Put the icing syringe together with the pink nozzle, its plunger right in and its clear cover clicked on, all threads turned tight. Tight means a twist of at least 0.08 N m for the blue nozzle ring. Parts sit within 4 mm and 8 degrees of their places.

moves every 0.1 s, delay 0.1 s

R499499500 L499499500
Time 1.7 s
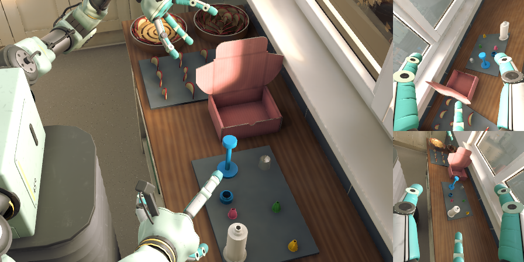C548 R499672364525550583595501470142t500418647i571541647m429541647e460692271 L500680497575551457448504414142t500582647i571459647m429459647e414705537

B498503494
B494509479
B489517461
B487522452
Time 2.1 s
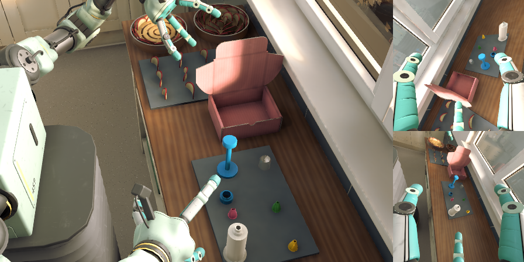C548 R496673361528550582594502467142t500418647i571541647m429541647e456692271 L502680495573551455445504417142t500582647i571459647m429459647e416705538

B487521454
L498499502 B491515468
hold
hold
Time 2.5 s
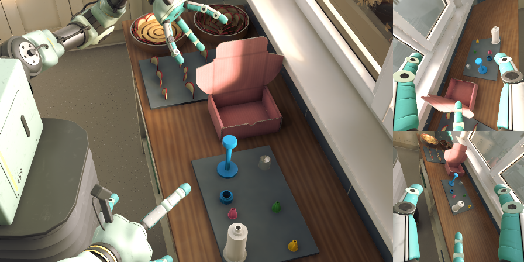C548 R484672359538550578590501456142t500418647i571541647m429541647e434692272 L505680491568551446436504423142t500582647i571459647m429459647e428704542

hold
hold
hold
R495497502
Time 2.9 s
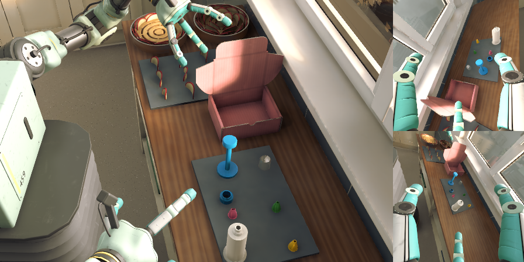C548 R486673357537550578590502456142t500418647i571541647m429541647e434692272 L507680489567551447436504423142t500582647i571459647m429459647e428704542

hold
hold
hold
hold
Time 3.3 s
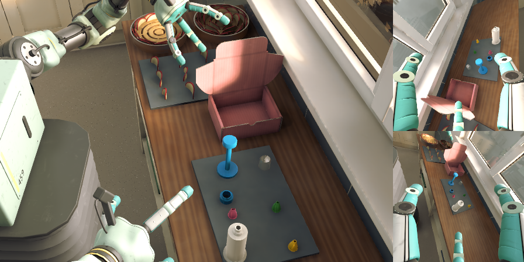C548 R486672358537550578590501456142t500418647i571541647m429541647e434692272 L506680490568551447436504423142t500582647i571459647m429459647e428704542

hold
hold
R500506508t500506500i495497500m505497500 L500499493497497504500t500494500i495503500m505503500
R502514517t500512500i490494500m510494500 L502499485495493509500t500488500i489506500m511506500
R505527531i490494500m510494500 L504498476492490513500t500488500i490506500m510506500
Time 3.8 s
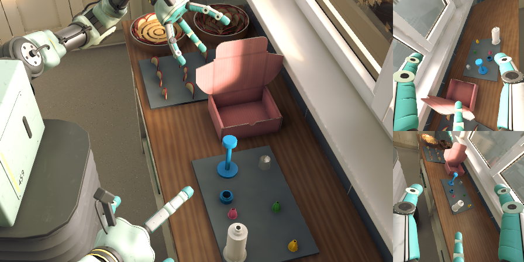C548 R486673358537550578590501456142t500419647i570540647m430540647e434692272 L506680489568551447437504423142t500581647i570460647m430460647e428704542

R507536541t500509499i491495499m509495499 L505498470490487516500t500491500i491505500m509505500
R508543549t500506500i491495500m509495500 L505498467489486517500t500494500i491506500m510506500
R508546554501500499500t500506500i490495500m510495500 L505499466488485518500t500495500i490506500m510506500e538490484
R508549555505503497500t500506500i490494500m510494500 L505499467488484518500t500495500i490506500m510506500e539491482
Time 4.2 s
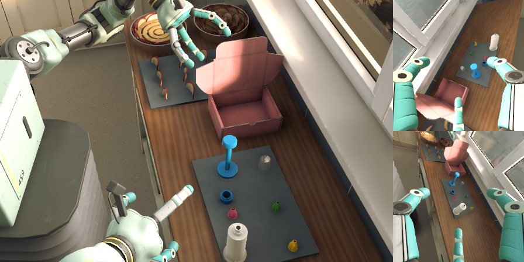C548 R488683369537551578590501456117t500433646i557533647m443533647e440699277 L508680481565557450447487416118t500567647i558467647m443467647e436701540

R508551555510505493500t500507500i490494500m510494500 L505499466488484518500t500494500i490505500m510506500e540491480
R507552555514507491500t500507500i490494500m510494500 L505500466489483517500t500493500i490505500m510506500e539490478
R506551554517508489500t500508500i492495500m508495500e480585548 L505500466490483517500t500492500i490506500m510506500e540489478
R505552553519508488500t500508500i496498500m504498500 L505500466490482517500t500491500i492505500m504502500
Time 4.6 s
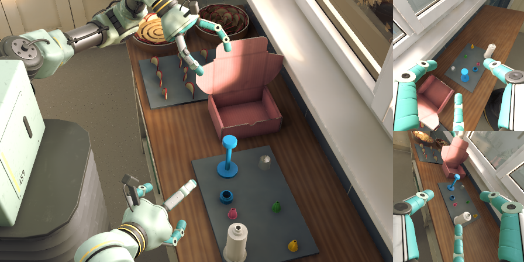C548 R492698386542543580588500453094t500440647i546526647m454526647e444715287 L510681471562563453466468412094t500560647i546473647m455474647e448698534

R505553551519509488500t500509500i497498500m503498500 L505501466490482516500t500491500i496503500m504502500
R506552546518508488500t500509500 L506501466490481516500t500491500i497502500m503502500
R505548540516507489500t500505500i488493498m512493498 L506501465490481516500t500491500e530483478
R503538529513505492500i499500500m501500500 L506501465490481516500t500497500i493504499m506504499e527479480
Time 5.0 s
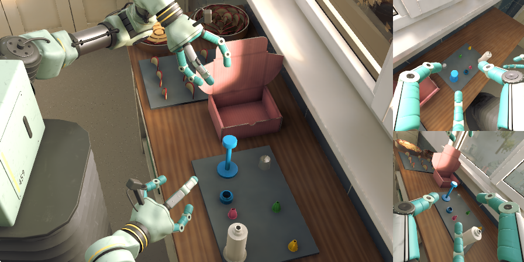C548 R495714402553521582584500446080t500451647i541523647m459523647e433741304 L512682461558570458490455411077t500550647i539478647m461477647e458694527

R501527518509504495500t500501500m499501500 L506502466491481515500t500488497i482510495m519511495e524476481
R500516508 L505503466491480515500t500496499i496502499m504502499e522476482
L505503466491480515500t500499500i505497501m496497501e522476479
R499502500501501499500 L505504466492479515500e522476477
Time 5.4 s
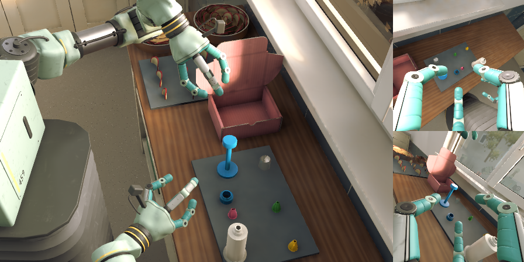C548 R496723409558508581582500442074t500453647i538522647m462522647e421752314 L513683452554575462513447416055t500541646i528484645m471484645e466687521

R499500500 L506504466492479514500e522479475
L506505466492478514500e520478476
L506505467492478513500e520479472
L505505467493478513500e519480473
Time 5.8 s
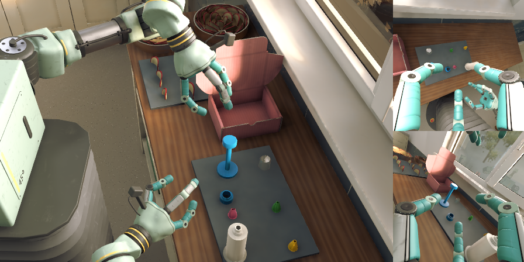C548 R496725410559506581581500441076t500454647i539523647m460523647e420753315 L516685441549581468543445428069t500543647i537479647m463479647e473680513

L505506467493478513500e519481472
L505507467494477512500e517482471
L505508467494477512500e516483470
L505508466495478511500e516484467
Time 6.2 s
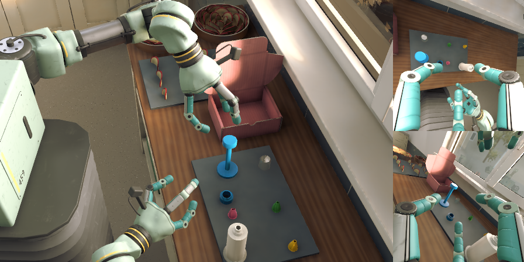C548 R496725410559506581581500441076t500454647i539523647m460523647e420753315 L517687431545585473565448445069t500543647i537479647m463479647e478673505

L506510464495480510500e516489464
L507515457496486507500e516494461
L509522448e516500457
L510531442e516506453
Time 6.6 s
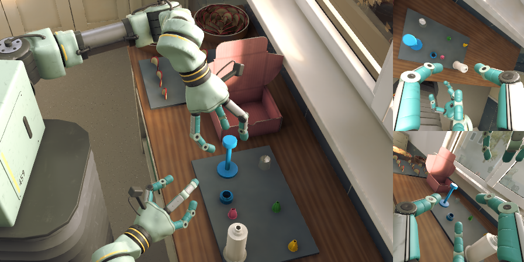C548 R496725410559506581581500441076t500454647i539523647m460523647e420753315 L519691420540589478581454464069t500543647i537479647m463479647e483669495

Re502499499 L510539440500499500500e514508453
L509547444e512515456
L508555451e509519462
L506557463e505524473
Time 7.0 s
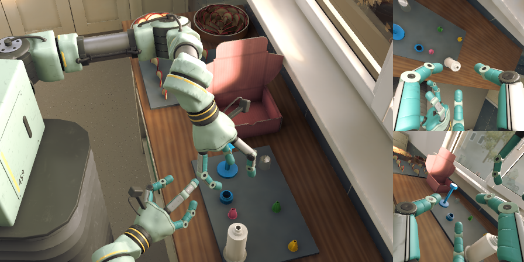C548 R496725410559506581581500441076t500454647i539523647m460523647e420753315 L523702402540589479583455466069t500543647i537479647m463479647e487670480

L504556475
L501544487
L500532494
L499518498
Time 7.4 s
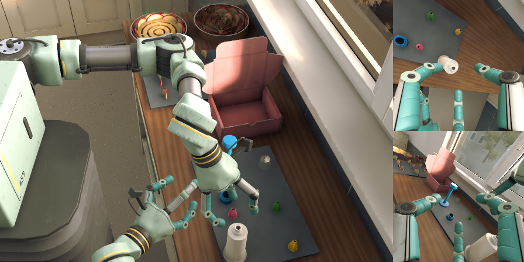C548 R496725409559506581581500441076t500454647i539523647m460523647e420753315 L524719392540589479583455466069t500543647i537479647m463479647e489678473

hold
hold
hold
hold
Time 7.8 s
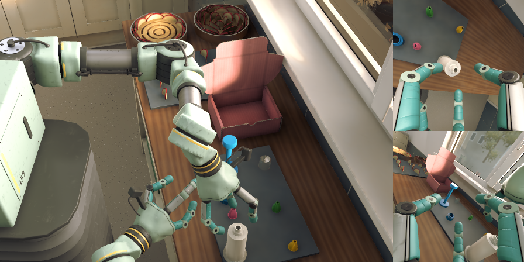C548 R496725409559506581581500441076t500454647i539523647m460523647e420753315 L524724392540589478583455466069t500543647i537479647m463479647e488681473

hold
hold
R499498501 L498498501
R498497501 L498497502
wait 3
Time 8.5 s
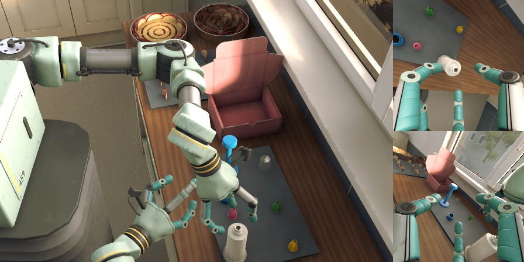C548 R496725410559506581581500441076t500454647i539523647m460523647e420753315 L524724392540589478583455466069t500543647i537479647m463479647e488681473

hold
L500507500501500503500
L501517499503500506500
L503529498505500510500
R499499501 L505537497507500513500
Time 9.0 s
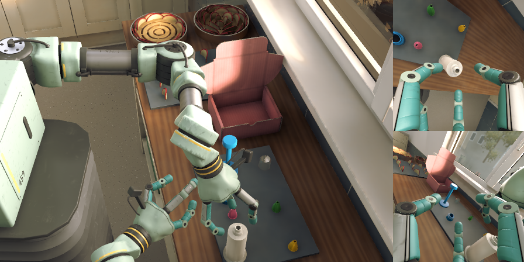C548 R496724410559506581581500441076t500454647i539523647m460523647e420753315 L524726392537591480584458465069t500543647i537479647m463479647e489681472

L506541496507500514500
L505540496507500512500
L504531498504500508500
L502522499
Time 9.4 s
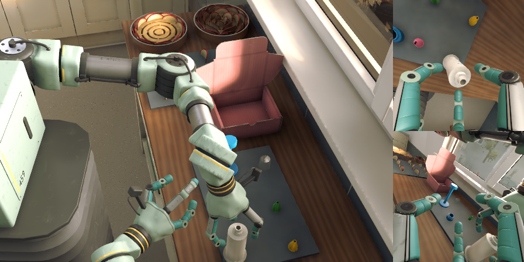C548 R496725410559506581581500441076t500454647i539523647m460523647e420753315 L526739390524596487589473463069t500543647i537479647m463479647e489685465

L500512501501500502500
hold
L499501501
hold
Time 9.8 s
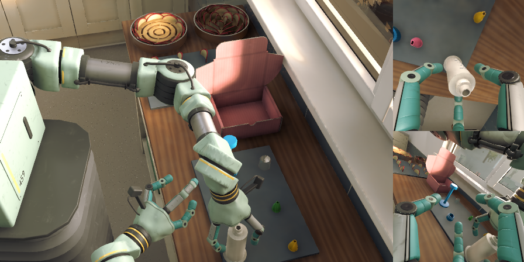C548 R496725410559506581581500441076t500454647i539523647m460523647e420753315 L526743390521597488589476462069t500543647i537479647m463479647e488688463

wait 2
L499500501500499500500t500496500i496502500m504502500
L499500501499498500500t500495500m504503500
Lt500495500i495503500m505503500
L499499500499498500500t500495500i495503500m505503500
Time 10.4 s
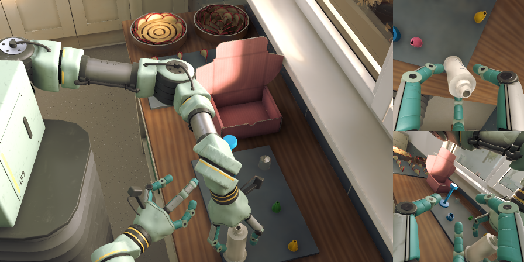C548 R496725410559506581581500441076t500454647i539523647m460523647e420753315 L526744390521597488590476463063t500539647i534480647m466480647e488688463

L499499500500498500500t500495500i495503500m505503500
L499499500500498500500t500495500i495503500m505503500
L499499501500498500500t500495500i495503500m505503500
L499499501499498500500t500495500i495503500m505503500
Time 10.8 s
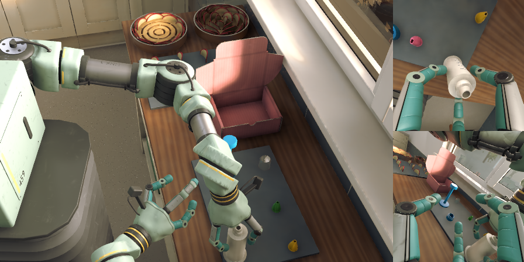C548 R496725410559506581581500441076t500454647i539523647m460523647e420753315 L527744390521597489591476465050t500533647i529483647m471483647e488688463

L499499501499498500500t500495500i495503500m505503500
L499497501499498500500t500498500i495503500m505503500
L499491503i498501499m502501499
L498483508500498500500t500493498i492505497m508504497
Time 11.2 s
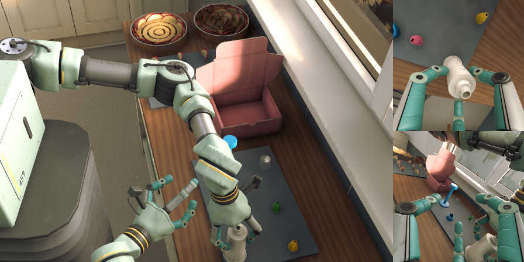C548 R496725410559506581581500441076t500454647i539523647m460523647e420753315 L527744390521597488591476467044t500531647i526485648m475486647e488689463

L498472520501495501500t500488496i486508494m514508494
L497464533501491501500t500485495i482511492m517510492
L497457545501487502500
L497454554501484502500t500487495
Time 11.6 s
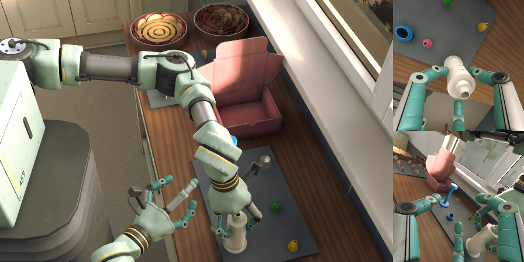C548 R496725410559506581581500441076t500454647i539523647m460523647e420753315 L526736396521597490593477473041t500529647i525485647m476486646e489684466

L496453558501482502500
L496454560501481502500
L496455561501480502500e490473542
L496456563501481502500e487474543
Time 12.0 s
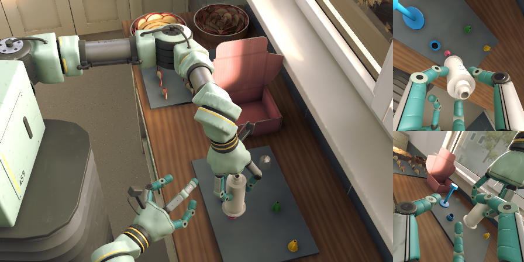C548 R496725410559506581581500441076t500454647i539523647m460523647e420753315 L526723414521598495597479490041t500529646i525485647m476486646e488675480

L496458564501485501500e484476545
L495460565
L495464567
L495469567
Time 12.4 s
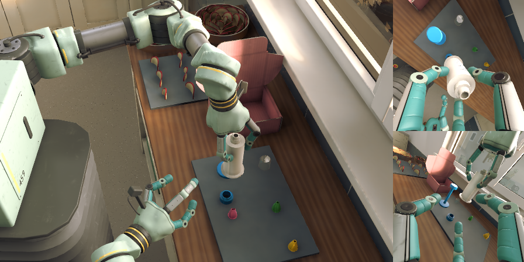C548 R496724410559506581581500441076t500454647i539523647m460523647e420753315 L525710434520598499598480505041t500529646i525485647m476486646e483667494

L496482561
L497494552
L497505535
L498510520
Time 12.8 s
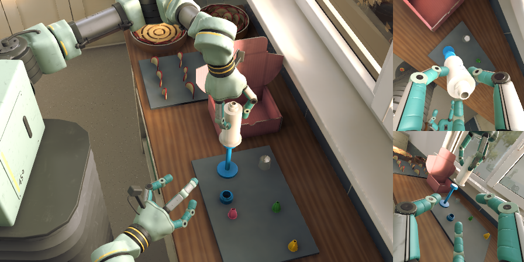C548 R496725410559506581581500441076t500454647i539523647m460523647e420753315 L525705452520598499598480506041t500529646i525485647m476486646e476663509

L498509507
hold
L499502500
hold
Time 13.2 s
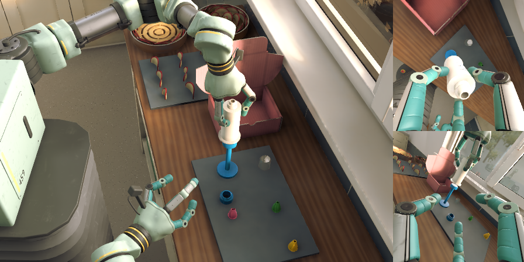C548 R496725410559506581581500441076t500454647i539523647m460523647e420753315 L524708455520598499598480505041t500529646i525485647m476486646e473665512

L499499500
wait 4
L499498498
hold
hold
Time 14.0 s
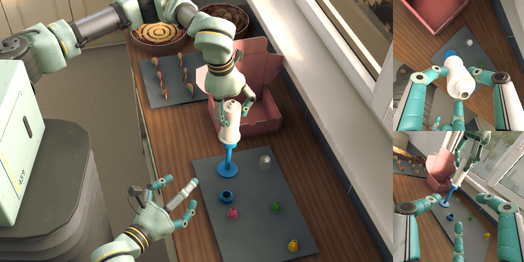C548 R496725410559506581581500441076t500454647i539523647m460523647e420753315 L524708455520598499598480506041t500529646i525485647m476486646e473665512

hold
hold
L499502498
L500505497
L500508497i483511492m516508493
